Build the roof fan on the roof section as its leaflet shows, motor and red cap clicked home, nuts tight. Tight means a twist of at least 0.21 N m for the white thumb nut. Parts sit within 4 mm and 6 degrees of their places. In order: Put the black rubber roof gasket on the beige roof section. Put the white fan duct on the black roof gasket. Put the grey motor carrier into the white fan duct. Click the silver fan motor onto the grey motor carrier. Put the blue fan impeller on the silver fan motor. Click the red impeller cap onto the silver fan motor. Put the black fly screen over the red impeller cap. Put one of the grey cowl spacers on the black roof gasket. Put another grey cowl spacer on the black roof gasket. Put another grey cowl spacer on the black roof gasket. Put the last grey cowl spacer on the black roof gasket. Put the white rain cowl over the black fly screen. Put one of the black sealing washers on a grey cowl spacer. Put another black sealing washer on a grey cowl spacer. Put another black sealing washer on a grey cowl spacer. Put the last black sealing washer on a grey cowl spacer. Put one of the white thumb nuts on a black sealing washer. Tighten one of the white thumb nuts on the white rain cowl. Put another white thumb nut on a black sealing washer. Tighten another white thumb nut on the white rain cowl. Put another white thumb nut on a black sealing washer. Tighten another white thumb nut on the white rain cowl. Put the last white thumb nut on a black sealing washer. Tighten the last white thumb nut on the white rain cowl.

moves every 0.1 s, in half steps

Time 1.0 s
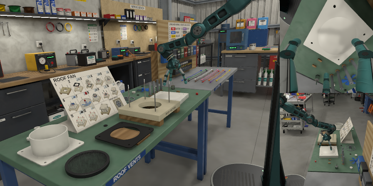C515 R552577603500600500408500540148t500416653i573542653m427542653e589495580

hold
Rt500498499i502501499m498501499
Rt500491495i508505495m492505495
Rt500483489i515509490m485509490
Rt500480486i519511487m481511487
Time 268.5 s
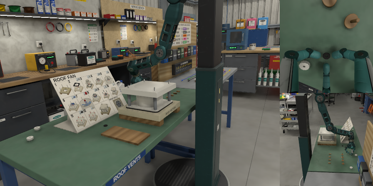C515 R488606637500600500460500408034t500475636i522512636m478513637e533525588

R500514500
hold
hold
Rt500502500i498499500m502499500
Rt500508500i493496500m507496500
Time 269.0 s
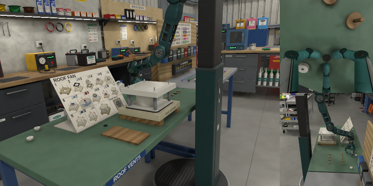C515 R488608637500600500460500408033t500475636i521512636m479512636e532525588

Rt500511500i490494500m510494500
Rt500510500i491495500m509495500
Rt500500499i498499498m502499498
Rt500500498i497498497m503498497
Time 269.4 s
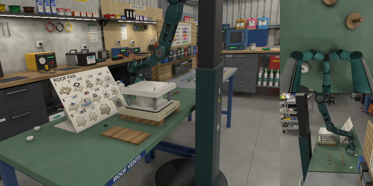C515 R488608637500600500460500408016t500484637i514508637m486508637e532525588

hold
Rt500503499i496497498m504497498
R500500500i495497498m505497498
Rt500504498i494497497m506497497
Ri493496496m507496496
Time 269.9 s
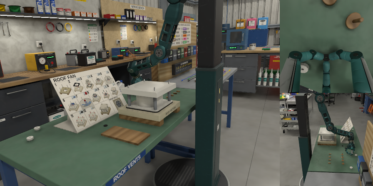C515 R488608636500600500460500408016t500483636i514508636m486508636e532525588

R500498500t500505498
R500482500
R498464500
R497456493500498500500
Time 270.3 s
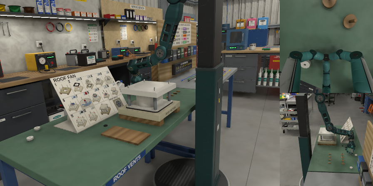C515 R487603636500600500460500408016t500483636i514508636m486508636e534525587

R495458485500494500500
R489462472500486500500
R481464458500478500500
R479464447500474500500
